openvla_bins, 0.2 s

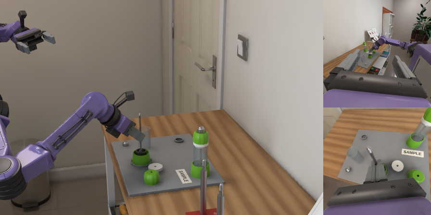R -73 93 1566, 61 48 63, 57 28 -77, 5. L -449 -233 1781, 62 33 -71, -77 42 -48, 94. Camera 1630, -1 -93 -35

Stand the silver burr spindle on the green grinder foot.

128 135 130 128 128 128 0 128 128 128 128 128 128 255
